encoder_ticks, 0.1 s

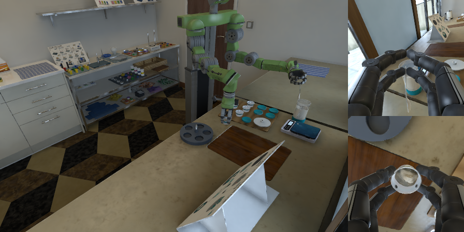R joints 17 53 33 17 134 128 -12, 667 -380 101, 0 -1 -100, -63 77 -1, 32, tips 18 -24 146, 18 24 146, -18 25 146, -18 -24 146. L joints 20 -2 79 17 -113 75 149, 710 183 217, 72 -69 0, -67 -70 -26, 0, tips 18 7 146, 18 -6 146, -18 -7 146, -18 8 147. Torso joints 696. Base. Camera 1383 -1098 759, -75 39 -54, 49 87 -5
2244,2650,2418,2243,3574,3504,1908,32,18,-24,146,18,24,146,-18,25,146,-18,-24,146,2272,2028,2945,2245,764,2902,3740,0,18,7,146,18,-6,146,-18,-7,146,-18,8,147,696,0,0,2048

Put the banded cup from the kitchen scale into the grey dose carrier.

2254,2623,2450,2247,3565,3517,1896,17,18,-20,144,20,18,145,-16,17,144,-16,-17,144,2272,2027,2946,2245,764,2902,3741,0,18,6,145,18,-3,144,-18,-3,144,-18,3,145,696,0,0,2048
